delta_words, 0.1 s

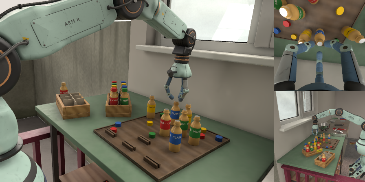R 192 245 857, 0 100 0, -38 0 93, 30, tips 0 -23 146, 20 11 146, -20 12 146. Base. Camera 382, 1 26 97, 100 -6 0

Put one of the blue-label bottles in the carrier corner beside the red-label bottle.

R left 1 down 9 tipaway 0 close 8t500505500i497498500m504498500 B500500500
